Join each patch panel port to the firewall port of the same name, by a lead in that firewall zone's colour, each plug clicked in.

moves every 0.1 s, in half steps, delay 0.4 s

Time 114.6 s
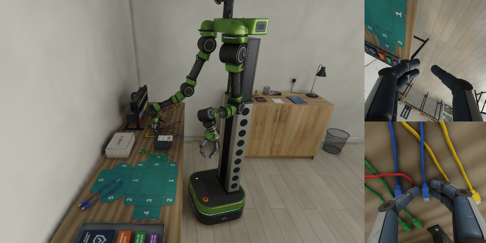C528 R442733643498600498456497410021t500481645i512519647m488519647e510638648 L537684489476588459593533516022t500520646i512481647m488481647e593643571

Rt500504500i500495500m500494500
Rt500504500i500495500m500494500
Rt500499500i500495500m500499499
Rt500499500i500495500
Ri500495500m500500499
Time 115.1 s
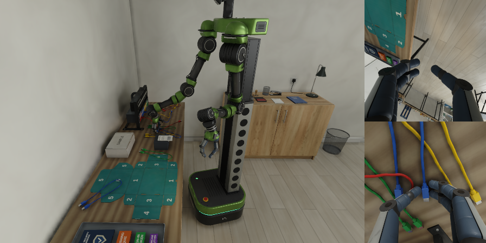C528 R442733643498600498456497410014t500484645i512515647m488514647e510638648 L537684489476588459593533516022t500520646i512481647m488481647e593643571

Rt500503499i500498499m500496499
Rt500509497i500495497m500492497
Rt500514494i500491495m500488495
Rt500515494i500490495m500488495
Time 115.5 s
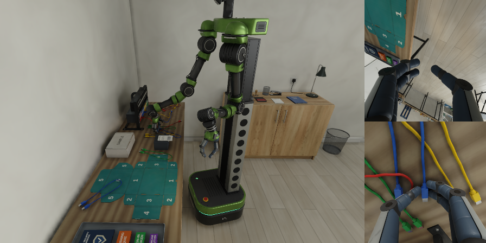C528 R442733643498600498456497410010t500484645i512510647m488512647e510638648 L537684489476588459593533516022t500520646i512481647m488481647e593643571

hold
hold
R502482500500498500500
R502462500500494502500
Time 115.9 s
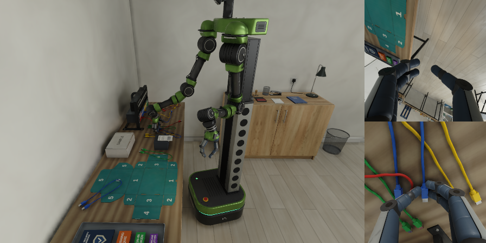C528 R442733643498600498456497410007t500485645i512509646m488511646e510638648 L537684489476588459593533516022t500520646i512481647m488481647e593643571

R502438500502484504500
R502422500502474506500
R504408500505466508500
R506402498507458510500
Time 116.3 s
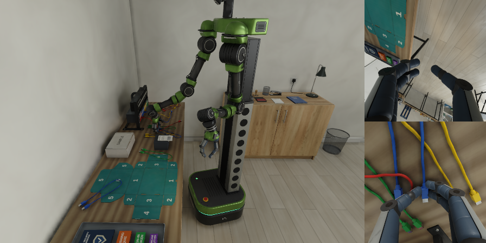C528 R442733643498600498456497410007t500486644i512509646m488511646e511639648 L537684489476588459593533516022t500520646i512481647m488481647e593643571

R508398499511454511500
R512396497513452511500
R516392497515452511500
R520390495515454511500
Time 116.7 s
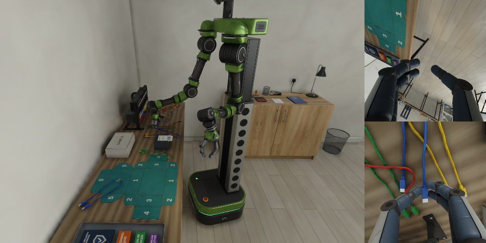C528 R442722643496600498467497406007t500486644i512509646m488511646e519642650 L537684489476588459593533516022t500520646i512481647m488481647e593643571

R524386496519454511500
R524382496521454511500
R526378494523456509500
R526374494525458510500
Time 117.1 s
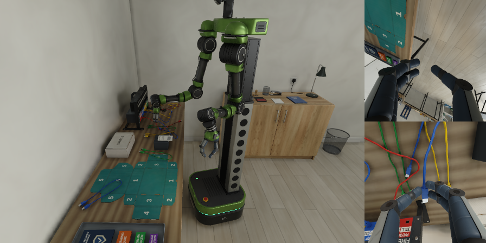C528 R443706643490599503492502400007t500486644i512509646m488511646e529645652 L537684489476588459593533516022t500520646i512481647m488481647e593643571

R528368494527460510500
R530364494529460512500
R533360492531464512500
R533356492533468512500
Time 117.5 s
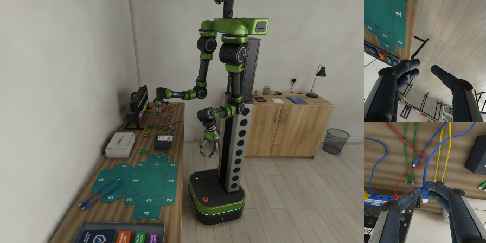C528 R447687642482598510517513402007t500486644i512509646m488511646e538646654 L537684489476588459593533516022t500520646i512481647m488481647e593643571

R533356492533472510500
R533354492531476510500
R533356492531480510500
R532356494530484508500
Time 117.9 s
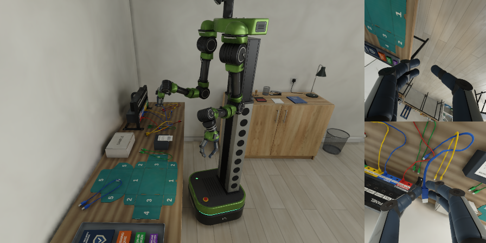C528 R451666641473594520536529411007t500486644i512509646m488511646e543647655 L537684489476588459593533516022t500520646i512481647m488481647e593643571

R532356494528488506500
R530356494526492506500
R530362494524496503500
R528370494520498503500
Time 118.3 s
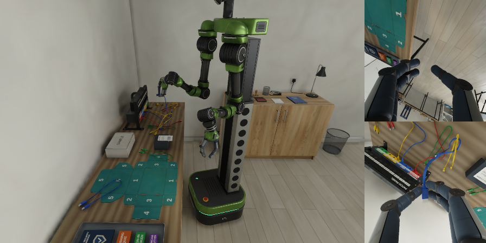C528 R455642640464588531546546424007t500486644i512509646m488511646e542646654 L537684489476588459593533516022t500520646i512481647m488481647e593643571

R526384496516500501500
R522398497514502499500
R518416497
R516434499508502499500
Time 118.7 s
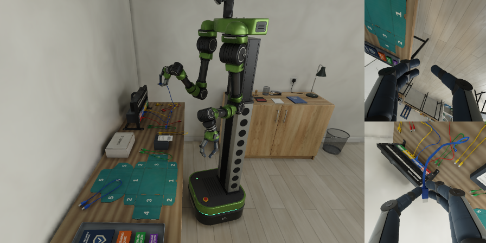C528 R460619639459581542548558435007t500486644i512509646m488511646e535645646 L537684489476588459593533516022t500520646i512481647m488481647e593643571

R510456499
hold
R504490502
hold
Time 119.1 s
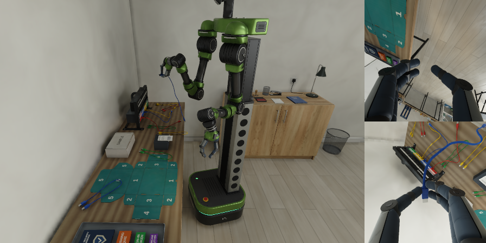C528 R463602638459577548548563440007t500486644i512509646m488511646e527642636 L537684489476588459593533516022t500520646i512481647m488481647e593643571

hold
hold
R502500502
hold
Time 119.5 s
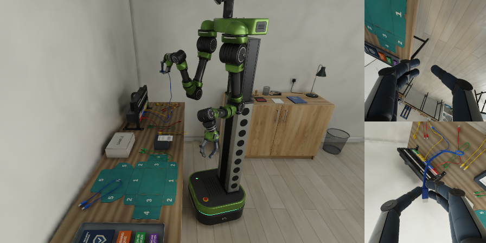C528 R464597638459577550548564441007t500486644i512509646m488511646e524640631 L537684489476588459593533516022t500520646i512481647m488481647e593643571

R502502504
hold
hold
hold
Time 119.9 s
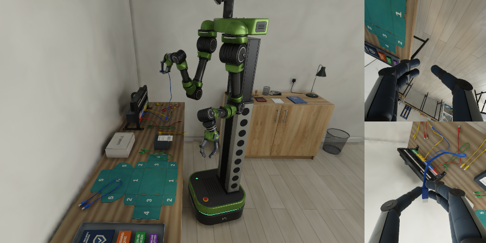C528 R464597638459577550548564441007t500486644i512509646m488511646e524640631 L537684489476588459593533516022t500520646i512481647m488481647e593643571

hold
hold
hold
hold
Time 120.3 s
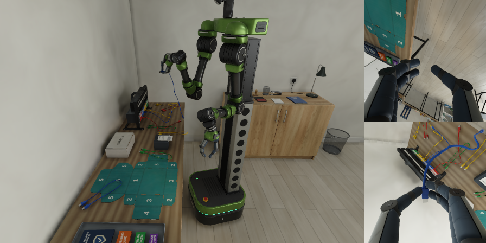C528 R464597638459576550548564441007t500486644i512509646m488511646e524640632 L537684489476588459593533516022t500520646i512481647m488481647e593643571

hold
hold
hold
R501500508498500498500
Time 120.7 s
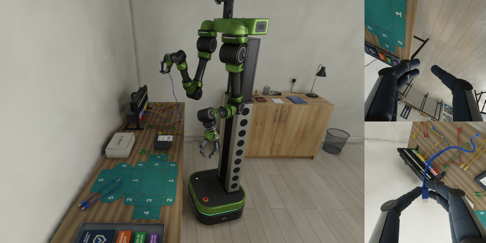C528 R464597638459576550548564441007t500486644i512509646m488511646e524640632 L537684489476588459593533516022t500520646i512481647m488481647e593643571

R499500514496502498500
R495502524492502498500
R488504531490502497500
R481506543486502497500
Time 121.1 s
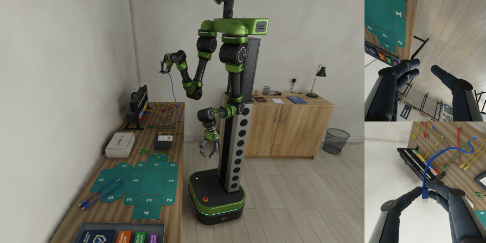C528 R464597638459577550548564441007t500486644i512509646m488511646e524640632 L537684489476588459593533516022t500520646i512481647m488481647e593643571

R477508553484504499500
R470510564484504501500
R465512574484504503500
R459516584484504505500
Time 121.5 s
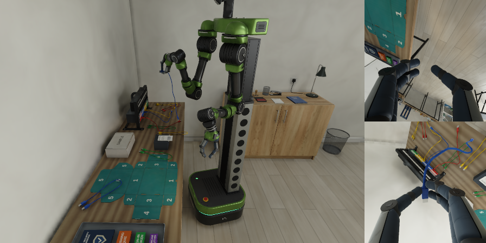C528 R463597641461579548549562438007t500486644i512509646m488511646e523640633 L537684489476588459593533516022t500520646i512481647m488481647e593643571

R454520593484504507500
R449524605481506509500
R447526617481506509500
R450528627481504511500
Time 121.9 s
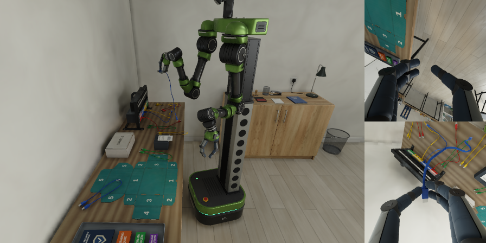C528 R459599649462583541548556432007t500486644i512509646m488511646e519640637 L537684489476588459593533516022t500520646i512481647m488481647e593643571

R460528634483504513500
R471528638485502517500
R485524641487502519500
R497522644489502519500
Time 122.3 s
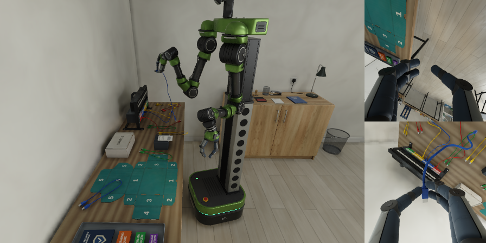C528 R450603665460585534544550425007t500486644i512509646m488511646e517641647 L537684489476588459593533516022t500520646i512481647m488481647e593643571

R509520643489502517500
R523516642487502515500
R538510637485502515500
R556502630483502513500
